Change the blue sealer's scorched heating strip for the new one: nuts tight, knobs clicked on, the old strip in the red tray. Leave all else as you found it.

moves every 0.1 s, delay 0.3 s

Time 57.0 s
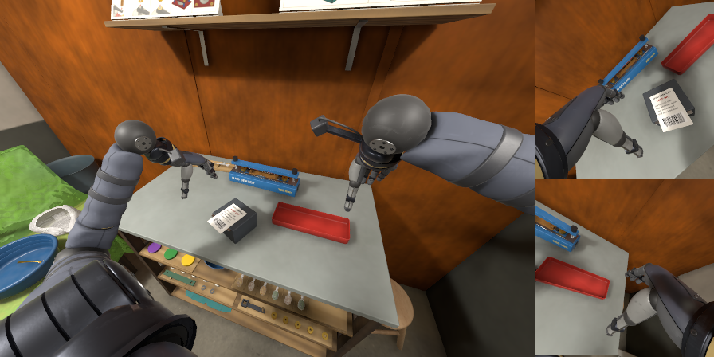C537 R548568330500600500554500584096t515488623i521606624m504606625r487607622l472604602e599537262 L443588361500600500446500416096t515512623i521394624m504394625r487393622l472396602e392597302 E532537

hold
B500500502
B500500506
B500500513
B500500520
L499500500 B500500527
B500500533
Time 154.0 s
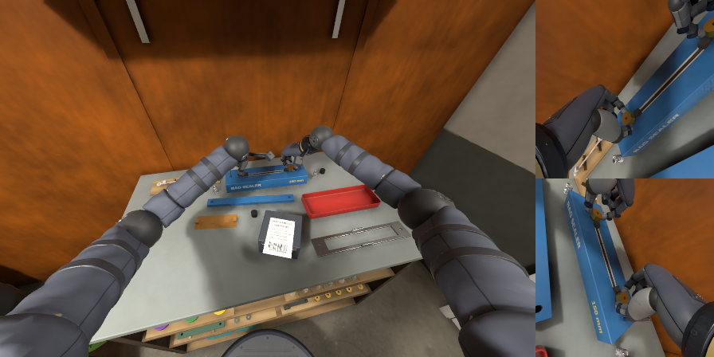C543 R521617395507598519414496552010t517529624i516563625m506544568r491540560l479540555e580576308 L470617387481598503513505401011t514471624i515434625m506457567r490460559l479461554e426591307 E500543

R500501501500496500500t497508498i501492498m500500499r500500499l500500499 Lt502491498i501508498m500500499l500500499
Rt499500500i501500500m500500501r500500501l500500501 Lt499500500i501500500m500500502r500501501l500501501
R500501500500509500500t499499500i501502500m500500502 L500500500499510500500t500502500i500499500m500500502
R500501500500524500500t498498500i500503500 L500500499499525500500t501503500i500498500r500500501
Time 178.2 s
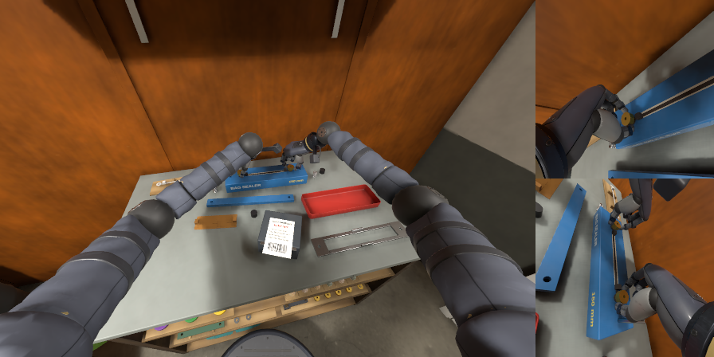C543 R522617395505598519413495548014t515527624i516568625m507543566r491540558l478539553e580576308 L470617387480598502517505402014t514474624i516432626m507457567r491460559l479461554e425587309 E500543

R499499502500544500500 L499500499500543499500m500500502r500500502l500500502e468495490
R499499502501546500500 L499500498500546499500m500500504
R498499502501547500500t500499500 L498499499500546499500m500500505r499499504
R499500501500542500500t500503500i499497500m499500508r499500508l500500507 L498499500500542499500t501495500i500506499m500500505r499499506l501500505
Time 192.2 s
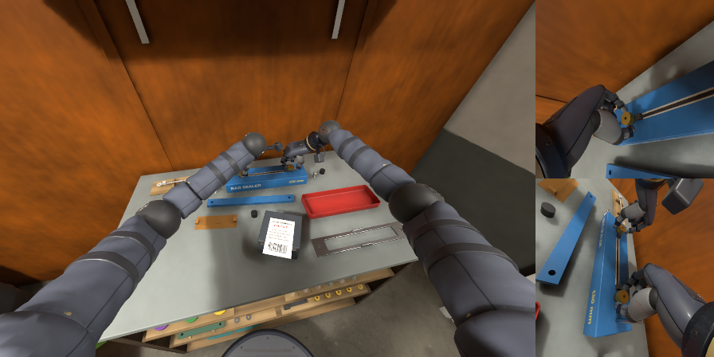C543 R522617395500598520404495526013t516528624i515568625m507544566r490540559l478540553e576575310 L470617387480598497540506409017t515476624i516431626m506456565r490459558l478460553e433587310 E500543

R497500499500537500500e512512492 L499500498500541500500m500500506r500502504l500500502e458504490
R497499500500540500500i500499500e500516495 L499499498500545499500m500500502r500502503l500500502
R498500501500543500500 L498499498499547499500m500500502r500501503l500500502
R499499502500544500500 L498500499500547499500m500500502r500500502l501501503
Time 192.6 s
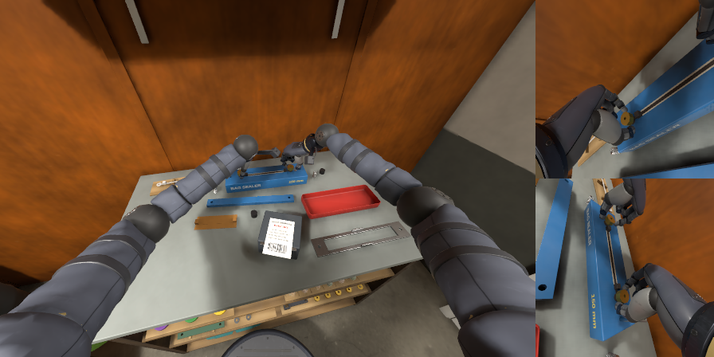C543 R522617395508598518419496559013t515528624i515568625m507544566r490540559l478540553e581577307 L470617387480598505502505400017t515476624i515431626m506457571r490460561l479461556e421589307 E500543

R500499502501543500500 L499499499500547499500r500500502l500500502
R499499502501542500500 L499499499500547499500m500499502
R499500501500533500500t500503501i500497501m499500508r500500507l501499506 L499498501501536499500t500495500i500506500r500499502l500500501
R500500500500516499500t500498501 L499499501501517499500m500500501r500499501
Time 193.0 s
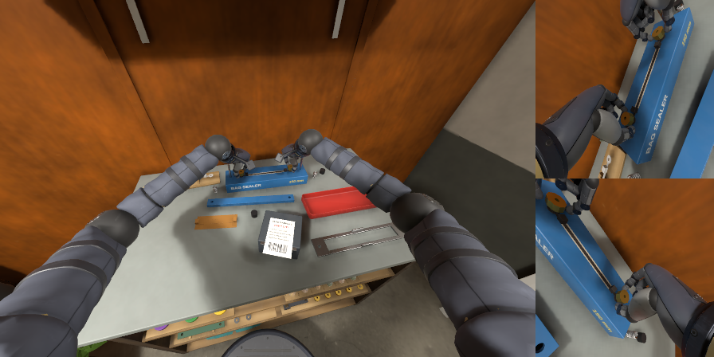C543 R522617395517598510470495595013t515527624i515568625m507544566r490540559l478540553e575580308 L470618387488598515437504422017t515476624i515431626m506457573r490461565l479461559e408587303 E500543

Rt501500500i500501500 Li500506500
Rt501507498i501494498m500501501r500501501l500500501 Li500505499
R501500499499490500500t501513496i501488496m500500497r500500497l500500497 L500500500499491500500t501491498i502511497m500500498r500500498l500499498
R500500499499473500500t501511497 L500500500499476500500t501484495i502516494m500500497r500500497l501500497
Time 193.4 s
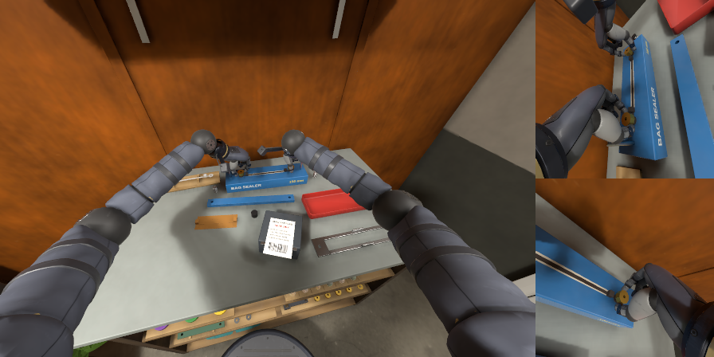C543 R522617395519598506499495600014t515526625i515568626m506543574r490540566l479539559e569580310 L470617387494598519415505447013t515474625i515434626m506457574r490460566l479461560e407585303 E500543

R501500498500461500500t500511497m500500497r500500497 L501500500500465500500t502483495i503517494m500500497r500500497l501499497
R502499498500457501500t500512497i502488497m500500497r500500497l501501498 L502499500501461500500t502483495i503518494m500500497r500500497l501499497
R501499499500457501500t499513497i502486497m500500497l501501498 L501499500500461500500m500500497r500500497
R501499499500458501500t500514496i503484495m500500497r500500497l501501498e510493499 L501499500500462500500t504483495m500500497r500500497l500500498
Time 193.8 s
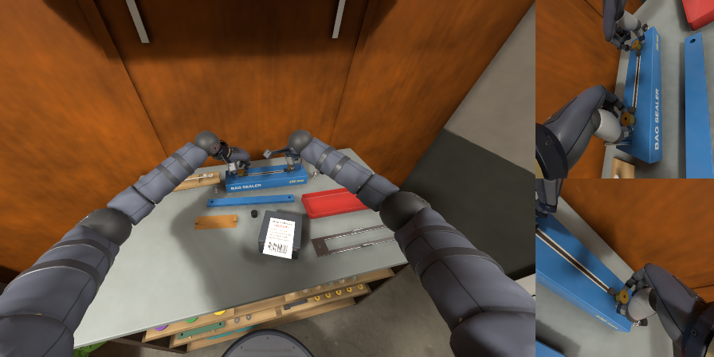C543 R522617395517598511465496594011t516529624i515566625m506544571r490540563l479539556e575581308 L470617387489598516435505424011t514472624i515436625m507457572r490460563l479461557e408587303 E500543

R501500499500458501500m500500497r500500497l500500498 L501499500500462500500m500500497r500500497l500500498
R502500499500459500500t500515495m500500497l500500498 L501499500500463501500
R501499499501465500500m500500497r499501498l500500498 L501499500500468501500m500500497r500499498l500499498
R500499499501480501500 L501499500500482501500
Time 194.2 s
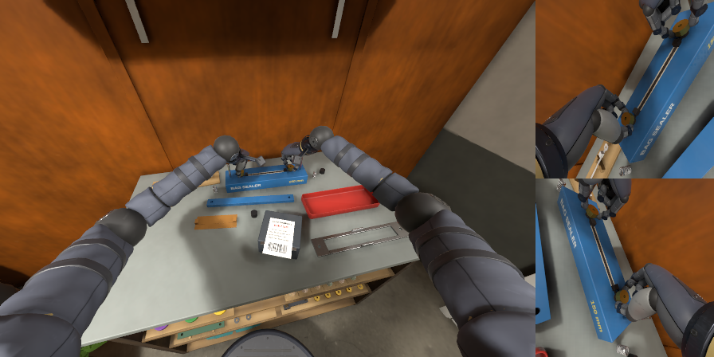C543 R522617395507598518417496555010t516529624i515565625m506544567r491540559l479540554e579578307 L470617387483598508487505401010t513471624i516436625m507456568r491460560l479460554e417589306 E500543

Rt499510498i501490498r500500499 Lt503489498i501512497l500500499
Rt500503500i501498500m500500501r501499501l500500501 Lt501497499i500503499m500500501r500501501l500501501
Rt500499500i500501500 Lt500501500i500499500m500500502
Rt500498500i500503500 Lt500502500i500498500
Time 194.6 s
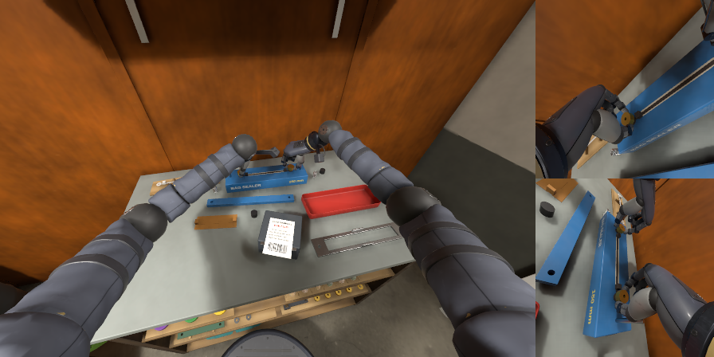C543 R522617395500598520404495526010t516529624i515566625m506544564r490541557l479540552e575577309 L470617387480598502516506402011t514472624i516436625m507456565r491459558l479459552e425588308 E500543

Rt500497500i500504500 Lt500503500i500497500
Lt500505500i500496500m500500501r500500501l500500501
Lt501504500i500496500m500500504r500500503l500500502
Lm500500505r500500503
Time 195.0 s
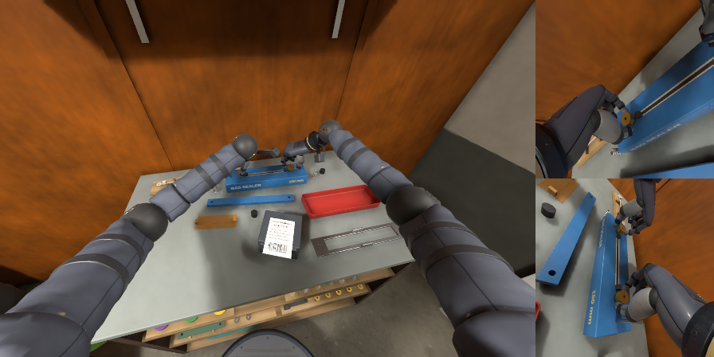C543 R522617395500598520404495526015t516526624i515569625m506544565r491540558l479540553e575577309 L470617387480598502516506401014t513474624i516432626m507456567r491460559l478460553e425588308 E500543

R500500500500505499500e505498499 L500500499500504500500i499499500m500500505l500500502
R500501501499520499500 L499500499500517500500r500500502
R499500500500534500500 L499500499500528500500m500500502l500500502
R497499499501540500500t500498500m500500503r500500502l500500502e513507493 L499500498500533499500r499500502e470499492
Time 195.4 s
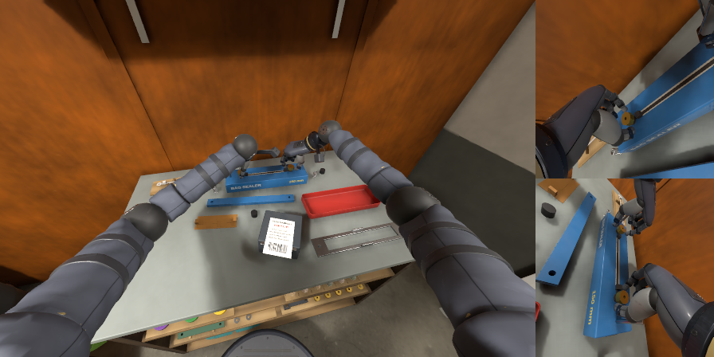C543 R522617395501598520404495529017t516525624i515570625m506544565r491540558l479540553e576577309 L470617387480598503514506401020t514478624i516428626m507457572r491460562l478460555e425588308 E500543

R497499500500542501500m500500506l500500503 L499500498500534499500r499499503l501501503
R498500501500544501500t499497500i499501500m500500506r499501504l500500503 L498500499500536500500r500500502
R498500502500546500500m500500505r499500504l500500503 L498500499500538500500r500500502
R499500502500548500500i500501500m500500502r499501503 L498500499500539499500
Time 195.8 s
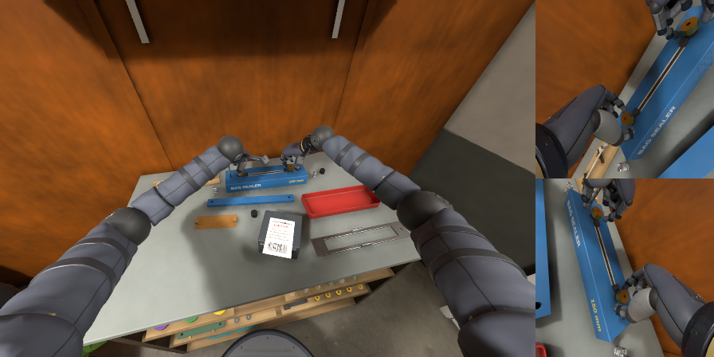C543 R522617395512598516434496575018t516524624i515570625m506543568r491540560l479540555e580579307 L470617387483598511469505405020t514478624i515428626m507457574r490460564l478460558e413588305 E500543

R499499502500548500500t500501500m500500503r500500503l501499503 L498500500500539499500i500503500
R499499502501536499500t500505500i500496500 L499499500500528499500t501496501i500507500
R500499501500517499500r500500502 L500499500500513500500
Rt500505500i500496500 Lt500496500i500507499
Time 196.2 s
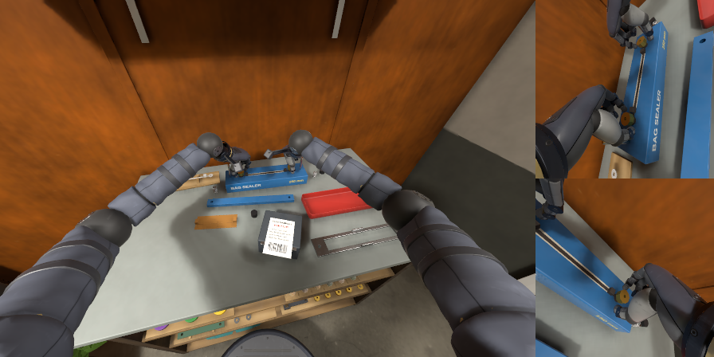C543 R521617395518598505497495600021t515522624i515572625m506543573r490540564l479540558e569579310 L470617387492598518422505438020t514478624i515429626m507457574r490460566l479461559e406586303 E500543

R502500499500499500500t500504500i500496500 Lt500494500i500502500
R500500499t500504500i500496500 L500500500500499500500t500498499i500503499
Rt500499500i500495500 L499500500500498500500t501492498i501508498m499500499r500499499l500500499
R500500500500488500500t500503499i501496499 L500500500500488500500t502488496i502514496m500500497r500500497l500500497
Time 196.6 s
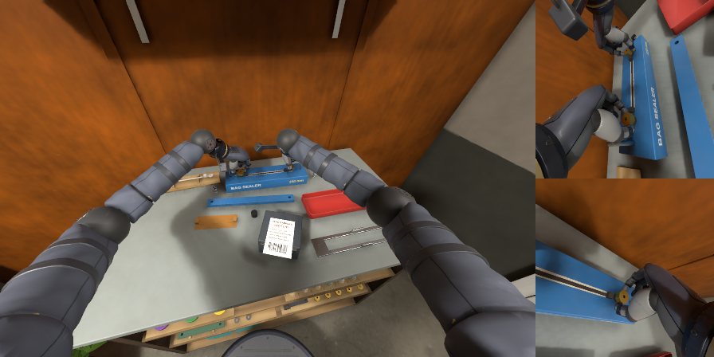C543 R521617395519598503511495599013t515528624i515567625m506543574r490540566l479539560e565579311 L470617387494598519415505447013t514474625i515434626m507457574r490460566l479461559e406585304 E500543

R500500499500471500500t500509497i501491497m500500497r500500498l500500498e527500494 L501500500500471500500t502485496i503516495l501500497
R501500498499459500500t501515496i502487496r500500497 L502500500500459500500m500500497r500500497
R502500498500454500500m500500497r500500497l500500497 L502500500500454500500t501487497m500500497r500500497l501499498
R502499498500454501500i502487496m500500497r500500497 L502500501500454500500m500500497r500500497l500500498
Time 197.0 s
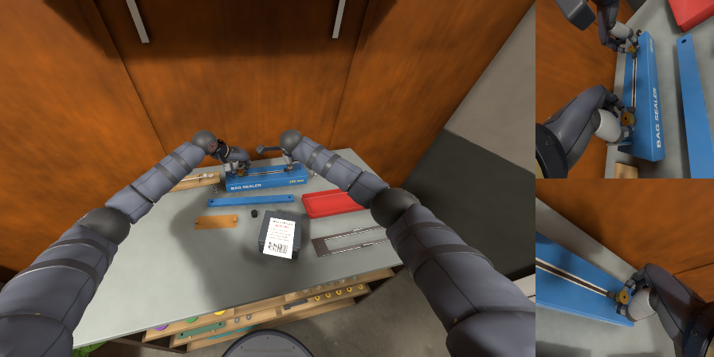C543 R521617395519598507491495599011t516529624i515566625m506543574r490540566l479539559e571579309 L470617387490598517428505430011t515472624i515435626m507457571r490460564l479461557e407586303 E500543

R501499498500456501500m500500497r500500497l501501498 L502500501500456500500m500500497r500500497l500500498
R501500499500459501500m500500497r500500497l501501498e505492501 L501500501500459500500m500500497r500500497l500500498
R502499500500460501500 L501500501500460500500
R502499500500461500500m500500497r500500497l500500498 L501500501499460501500m500500497r500499498l500499498
